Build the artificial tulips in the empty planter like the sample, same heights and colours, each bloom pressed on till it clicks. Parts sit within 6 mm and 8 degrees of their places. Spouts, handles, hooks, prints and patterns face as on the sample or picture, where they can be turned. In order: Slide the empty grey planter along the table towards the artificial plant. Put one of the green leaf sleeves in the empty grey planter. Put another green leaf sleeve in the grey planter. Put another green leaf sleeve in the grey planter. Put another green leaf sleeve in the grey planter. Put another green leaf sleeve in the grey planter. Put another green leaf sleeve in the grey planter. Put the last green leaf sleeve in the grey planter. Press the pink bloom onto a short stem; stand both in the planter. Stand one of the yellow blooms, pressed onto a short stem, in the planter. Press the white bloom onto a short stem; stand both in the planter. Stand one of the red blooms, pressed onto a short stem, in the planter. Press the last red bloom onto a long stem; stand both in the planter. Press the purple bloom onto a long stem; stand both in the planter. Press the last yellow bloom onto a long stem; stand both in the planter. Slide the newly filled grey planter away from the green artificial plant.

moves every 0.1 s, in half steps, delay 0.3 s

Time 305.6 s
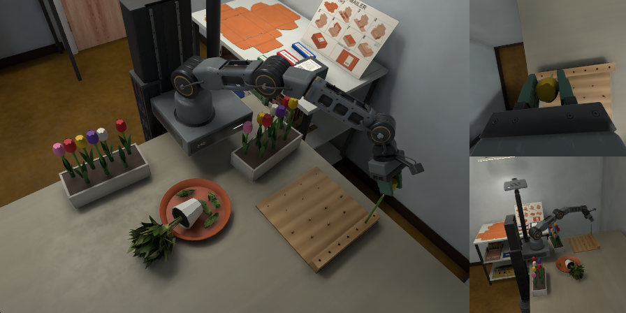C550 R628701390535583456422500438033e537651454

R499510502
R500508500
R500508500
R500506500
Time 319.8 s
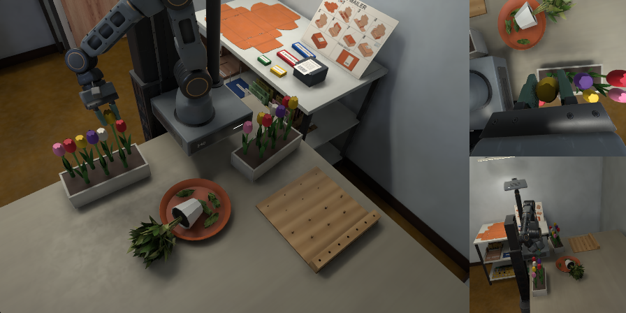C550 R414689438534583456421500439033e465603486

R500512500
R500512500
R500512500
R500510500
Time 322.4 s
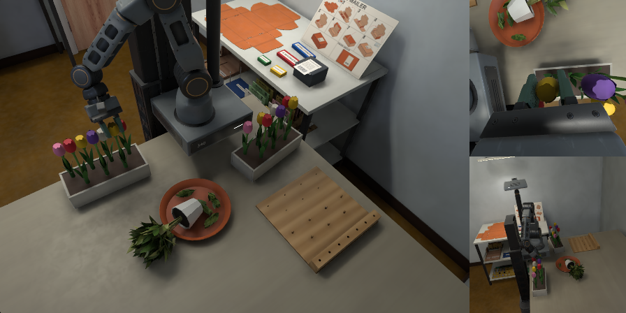C550 R414703438535583456421500439033e456605482

hold
R500500500500500500513
hold
hold
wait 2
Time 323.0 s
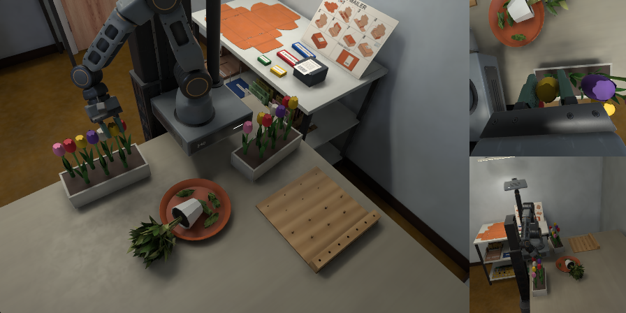C550 R414703438535583456421500438033e456605482

hold
R500482500
R500464500
R500446500
R500436500
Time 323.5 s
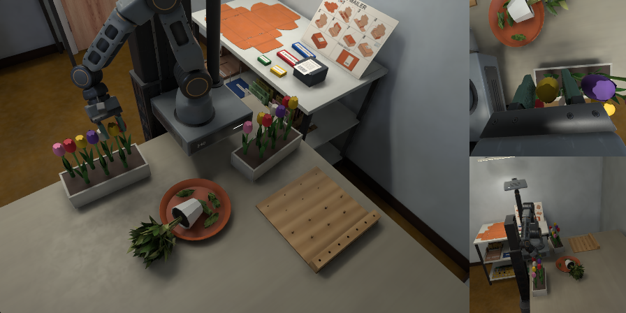C550 R414703438535583456421500439046e456605482

R500430500
R500432500
R500444500
R500460500
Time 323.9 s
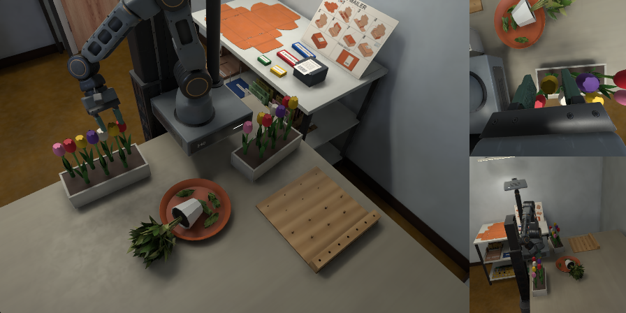C550 R414693438534583456421500439046e463604485

R500478500
hold
hold
hold
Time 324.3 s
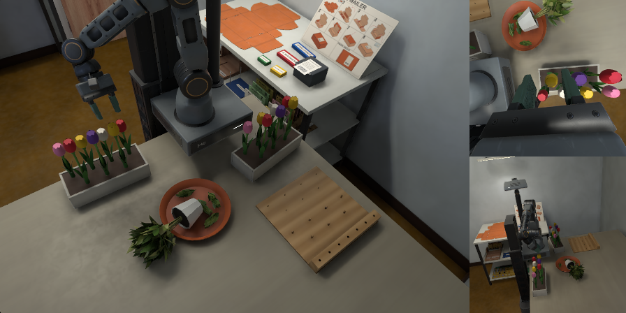C550 R414682439534583456421500439046e469603487

B497500503
B489500512
B477500525
R499500501 B465499538
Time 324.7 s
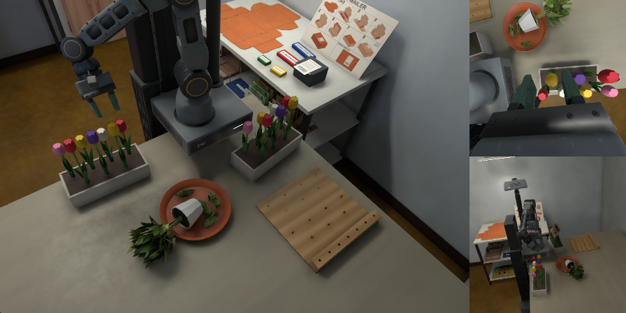C550 R414680439534583456421500439046e469603487

B455498548
B446497557
B439497564
R498500501499498498500 B434496569
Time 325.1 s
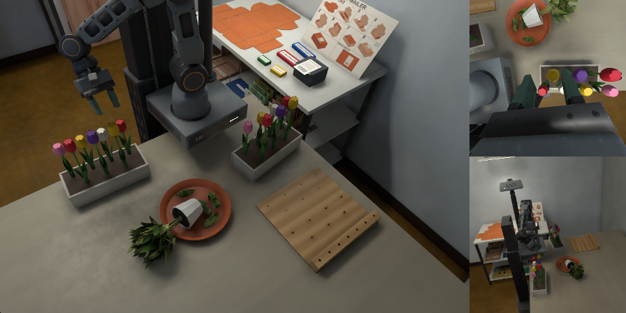C550 R413680443538583459427500432046e465603494

B432496573
R500500500500500500500 B432495573
B436496569
B441496563
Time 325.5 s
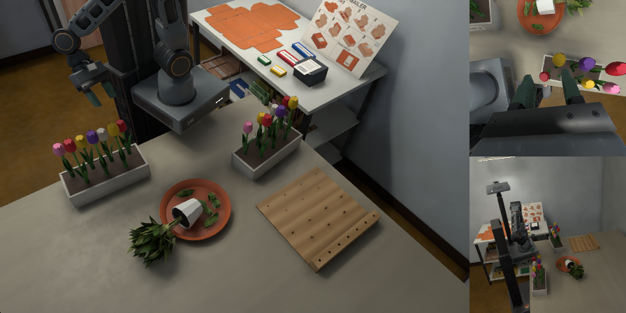C550 R408680453546583467442500419046e450603513

R501500497 B448497555
B457498547
B467498534
B479499522
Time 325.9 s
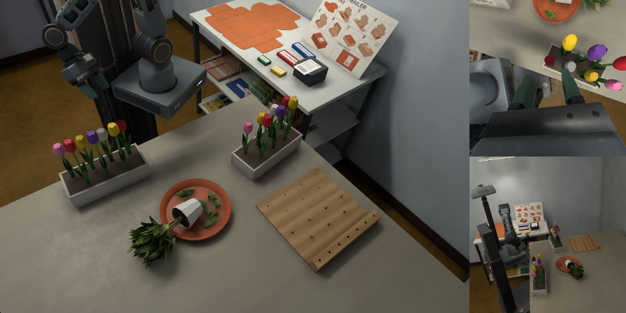C550 R402680462551583476457500410046e429603530

B491499508
R502500499
hold
hold
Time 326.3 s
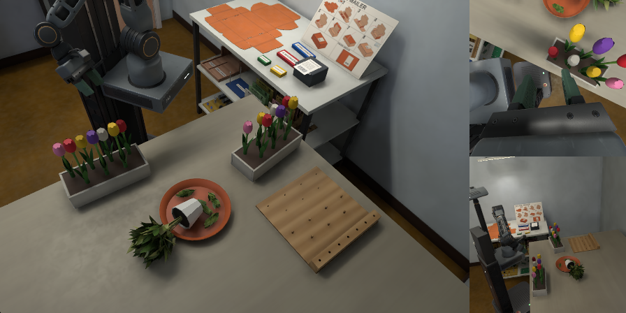C550 R396680466553583482467500406046e417603537

hold
R488500483501494502526 B500500500
R474502464501488504500
R456506438502482506500
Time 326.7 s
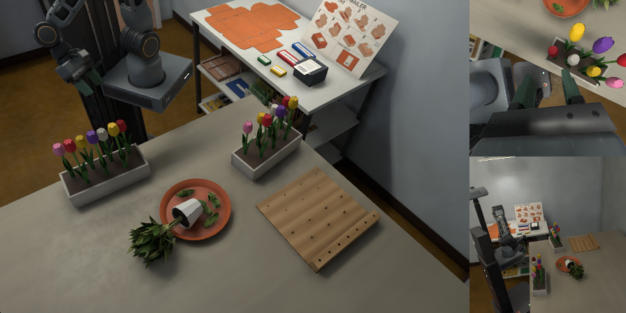C550 R396680466553583482467500406046e416603537

R445510423500476508500
R436514413499472511500
R433520410499472511500
R435528411499472511500
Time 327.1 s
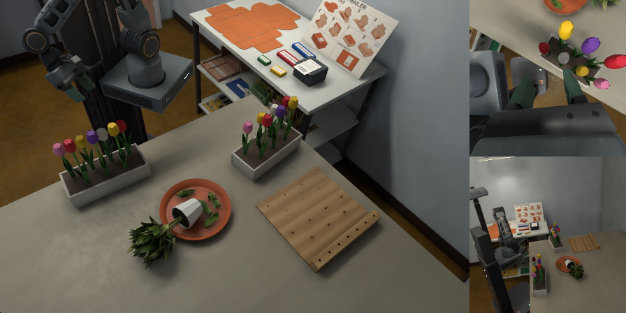C550 R390680457552585488476500403056e411604529

R438536412499472509500
R438546414499472509500
R440558418497472511500
R446572426495472512500
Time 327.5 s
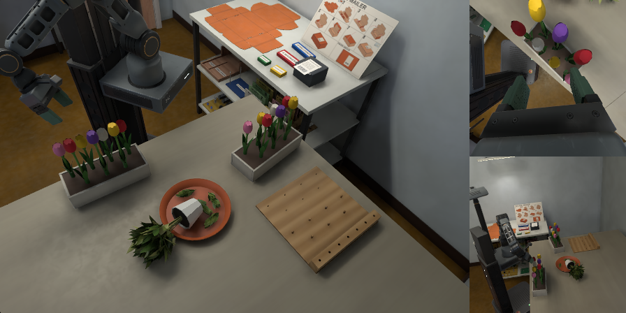C550 R378684441548588497494499400072e399613509

R453584435495472510500
R461594447497472509500
R466602456495472510500
R473608466495472510500
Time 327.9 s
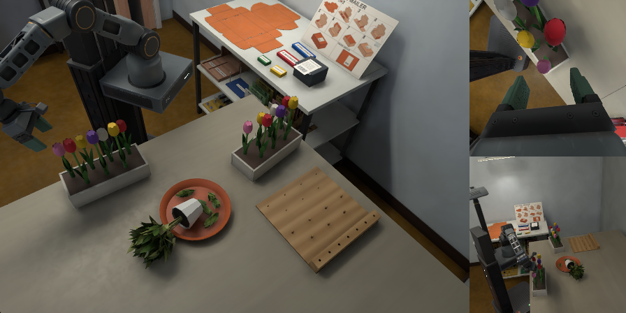C550 R364698423540591506517498402072e389629491

R480612475495472510500
R487612483494472508500
R491606490492474509500
R494586495494478506500
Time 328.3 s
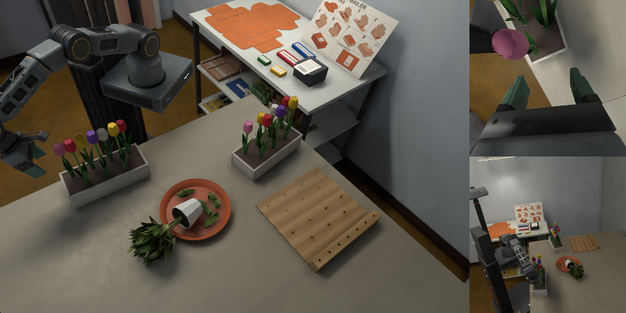C550 R357720414533594511537498407072e383648480

R497560497495486506500
R499532498497492503500
hold
hold
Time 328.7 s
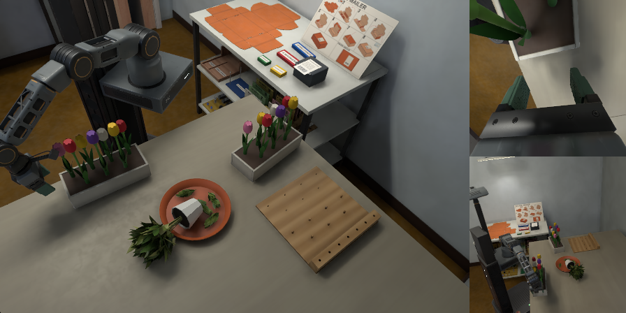C550 R356738412527596512552497415072e382661475

hold
hold
hold
hold
R499512502
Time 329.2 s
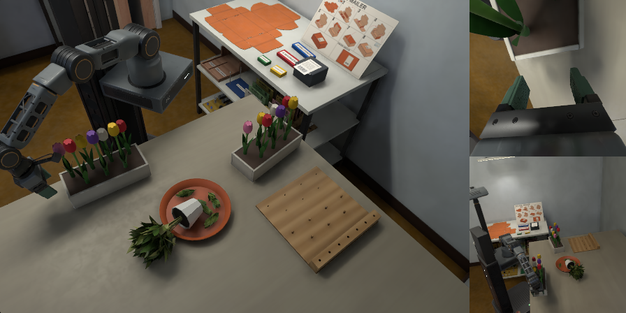C550 R356742412525596512555496417072e382663474

R499526502
R501538502
R503540503
R509534508
R514524512
R518512511501500502500
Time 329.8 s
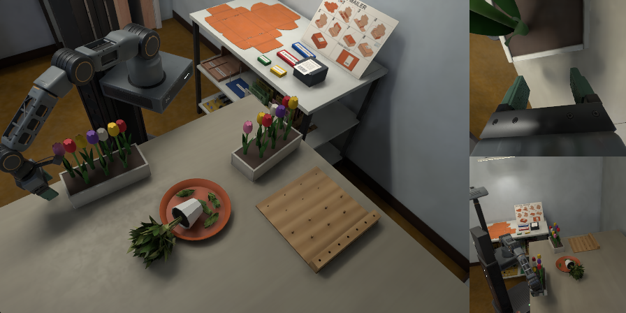C550 R356747412525596512555496417072e382666474

R518504511
R516498510
R513498509
R516500510
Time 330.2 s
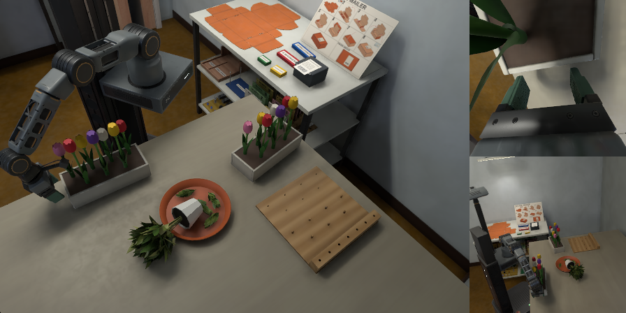C550 R358752414525596512555496417072e382665474

R523502514
R531500520
R537498526
R548498534
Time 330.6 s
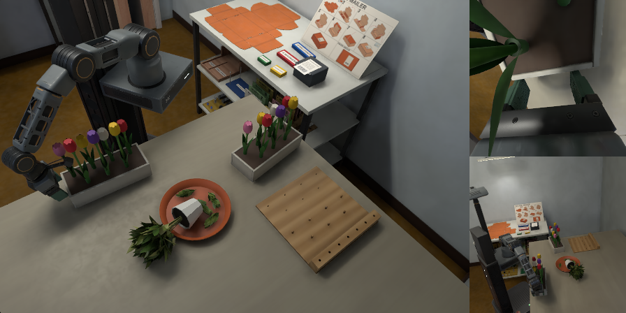C550 R361752416524596512555497417072e384661474

R557500537
R562500540
R561500542
R561500542
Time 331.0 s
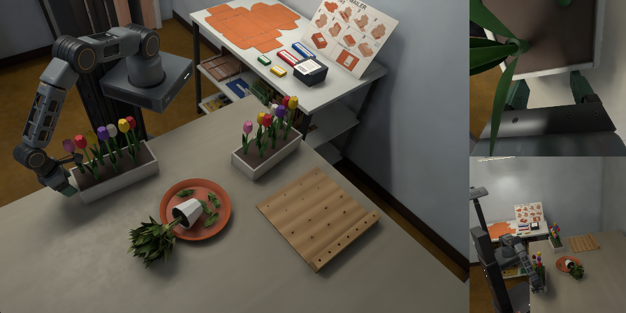C550 R367752420524596512555497417072e387653475

R563500542
R562498540
R563498542
R563500542
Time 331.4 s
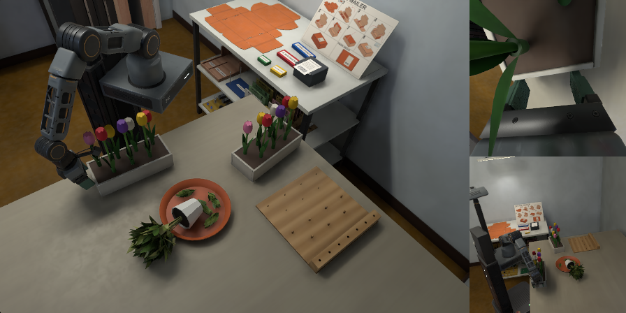C550 R380752428524596512555497417072e393643478

R561500542
R563500542
R563500542
R563500542
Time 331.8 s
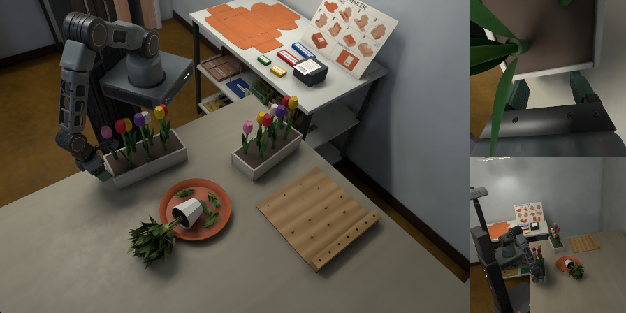C550 R394752438524596512555496417072e399636480

R560500540
R561500542502500499500
R563500542
R563500542
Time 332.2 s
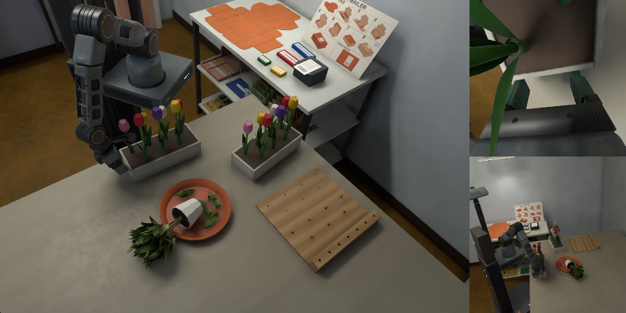C550 R407752446524596512555496417072e406631482

R562498540
R560500540
R563500542
R563500543
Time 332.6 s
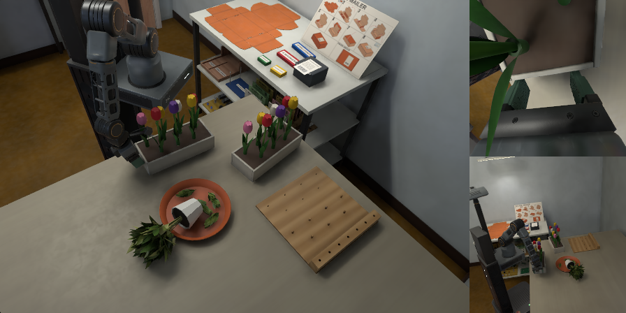C550 R421752455524596513555497416072e413627484

R563500542
R560500540
R563500542
R560500540
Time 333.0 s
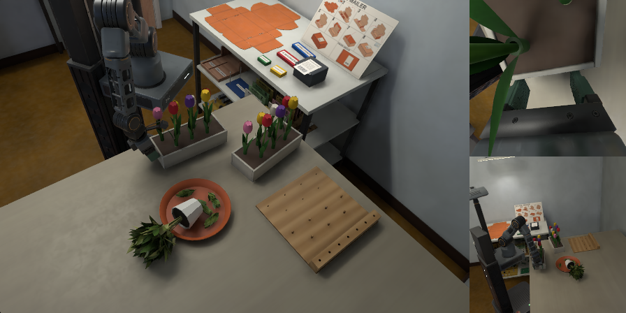C550 R432752463524596513555497416072e421625486

R557498537
R550498533
R542500527
R532500522
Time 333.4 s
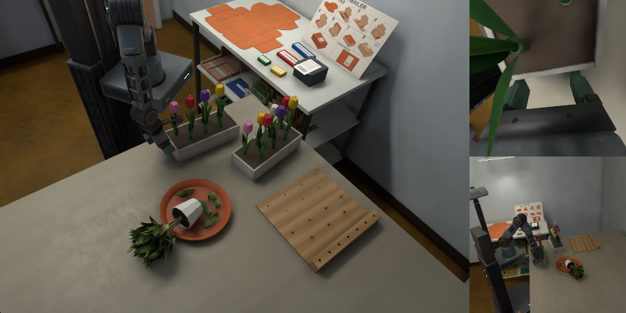C550 R446752472524596513555497416072e430623489

R524500516
R513500509
R505500503
R500500500500500500500
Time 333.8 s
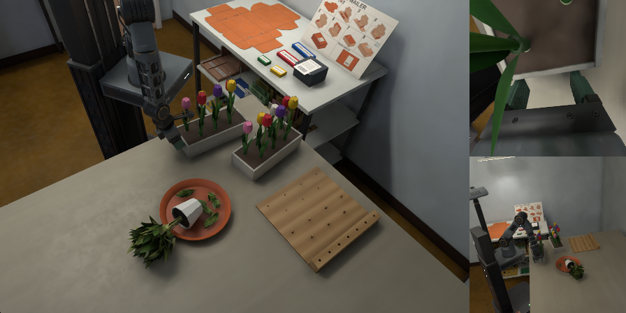C550 R455752478524596512555497416072e436622492

hold
R498500499500500500513
R487500491
R473498481
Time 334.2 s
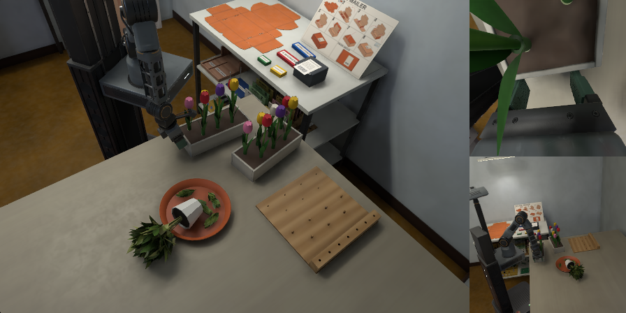C550 R457752479525596513555497416072e437622492

R460490472
R455478470
R453458468
R453440468
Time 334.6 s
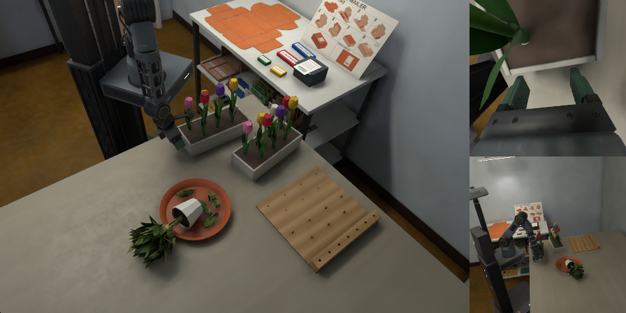C550 R454752477525596513555497416073e435622492

R453430468
R453428470
R455432470
R460436470
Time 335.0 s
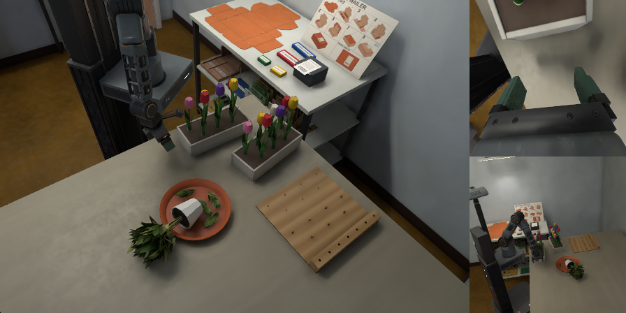C550 R444744471525596512555497416085e427617496

R468450478
R479466486
R489484493
hold
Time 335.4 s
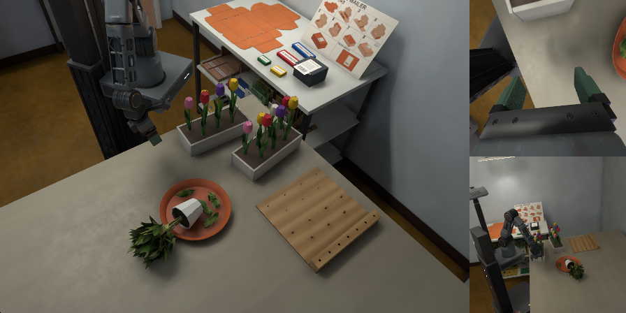C550 R435729464525596512555497416085e421611506

hold
hold
R511492507498506501463
R519484515499514502500
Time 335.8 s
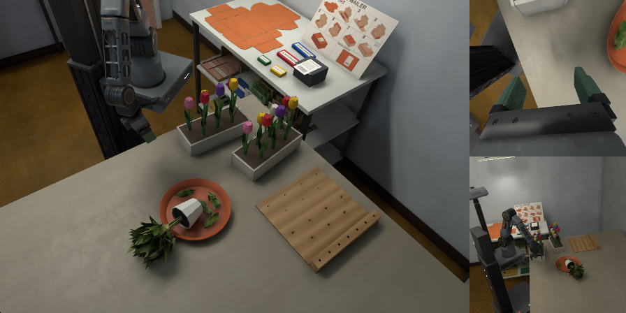C550 R432725462524596513555497416085e420610508

R530474524498522507500
R539470532497528509500
R545464537497532511500
R548462540497534511500
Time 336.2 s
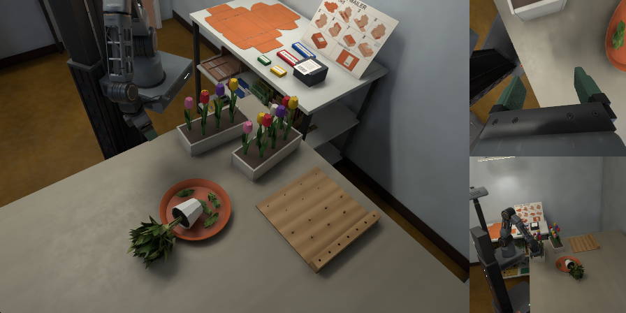C550 R434723464524596511551497414085e420609511

R548462540499536511500
R548464540499536511500
R550464539501536510500
R550464541501536510500
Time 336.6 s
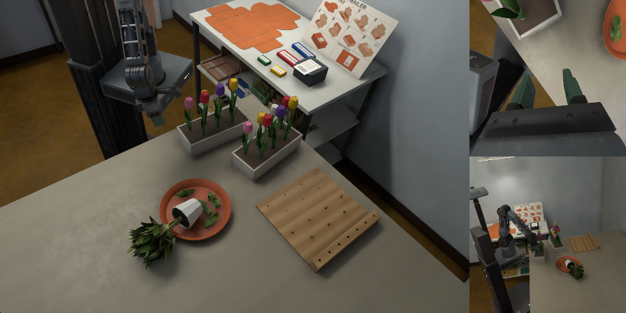C550 R444715472517598502528497404048e423604525

R550464541502536512500
R548466542503536511500
R548470540503536510500
R546478540503532510500
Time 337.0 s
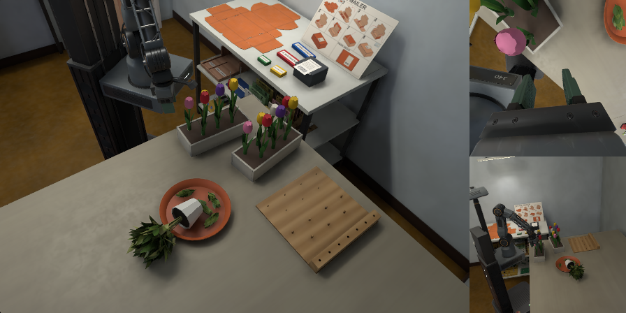C550 R453708480511599499506498400048e421603538

R537492531504526507500
R525504520504518505500
R511508509503510503500
hold
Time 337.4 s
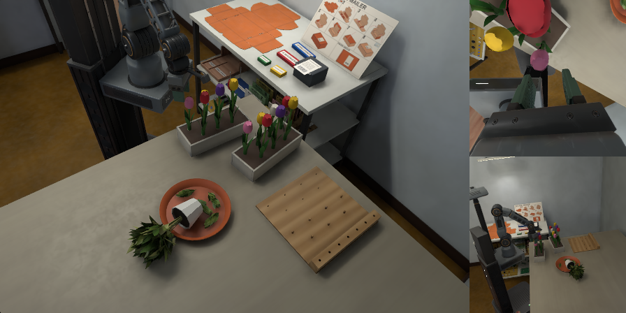C550 R464702489501600499479499402048e418603542

hold
hold
hold
hold
hold
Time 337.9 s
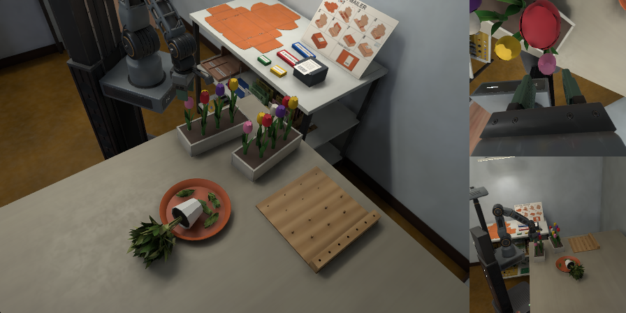C550 R466703491499600500473500404048e420603541

R501514498
R503530497
R503544497
R501548498
R499542498
R500532500
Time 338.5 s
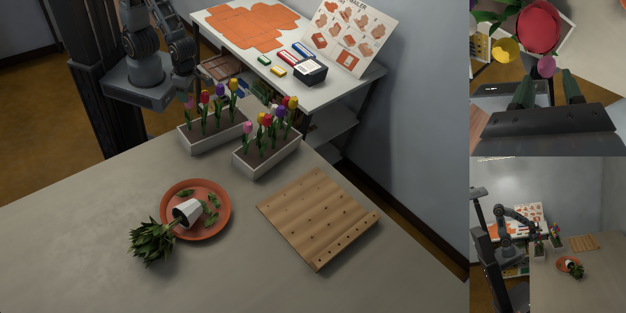C550 R466706491499600500473500404048e422603539

R500516500
R500506500
hold
R500500500499500498483
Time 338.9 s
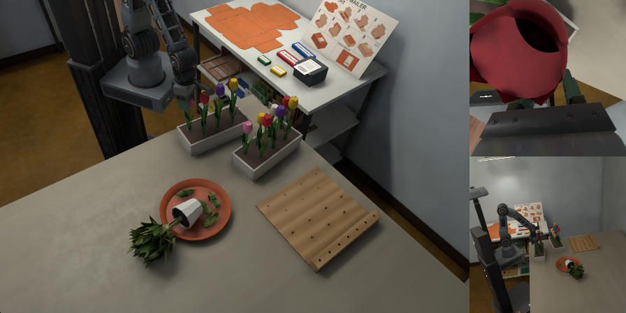C550 R467715490499600500473500404048e427604533

hold
hold
hold
hold
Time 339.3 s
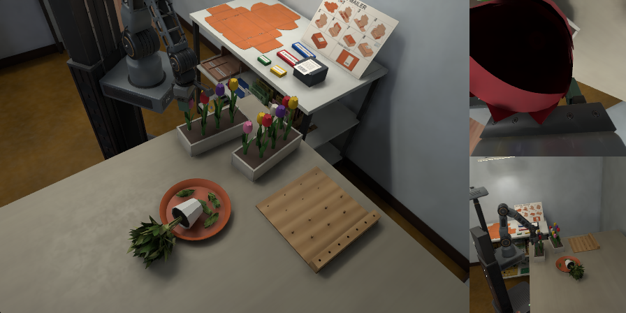C550 R467715490500600500473500404048e427604533

hold
R498500501
R494500502
R490500503
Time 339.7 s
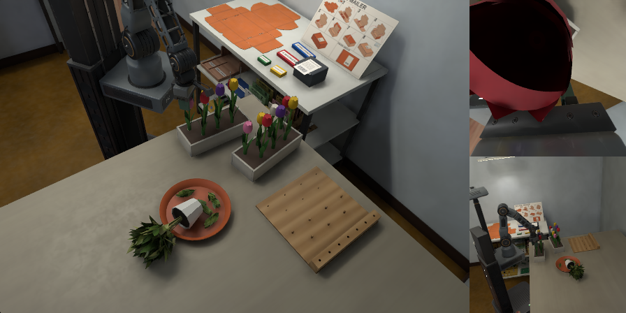C550 R467715490500600500473500404034e427604533

R490500503
R490500501
hold
R496500501499502502513
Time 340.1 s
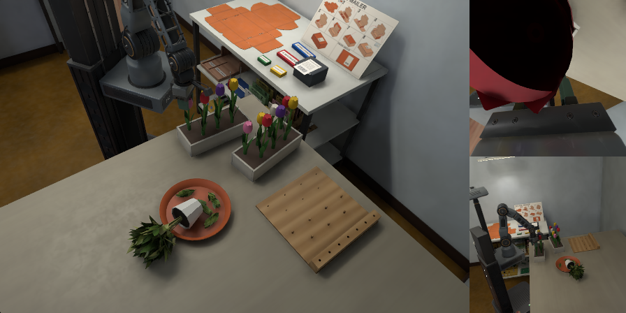C550 R466715491501600500473500404034e427603533

hold
hold
hold
hold
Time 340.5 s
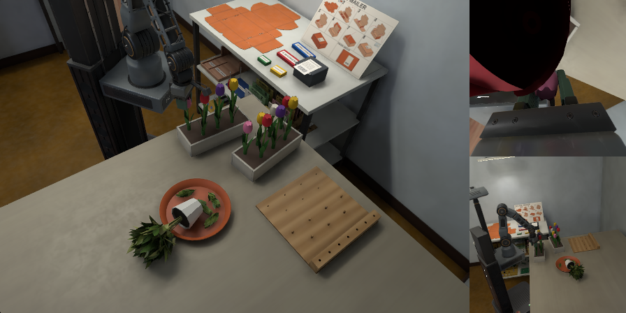C550 R464715491501600500472500404034e426603534

hold
R500480500
R500458500
R500438500
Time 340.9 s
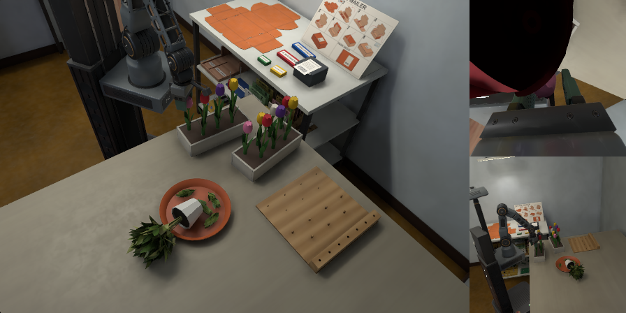C550 R464715491500600500472500404047e426603534

R504430499502504499500
R520422492502512499500
R540420486500518500500
R566438476500520500500
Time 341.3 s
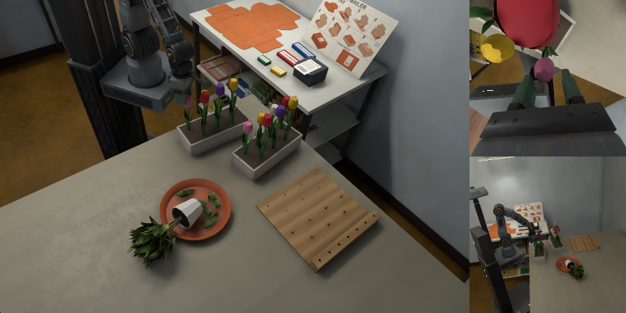C550 R464708491500600499472499404047e421603539

R583462471500520500500
R575486473501516502500
R556496479500512500500
R530500489
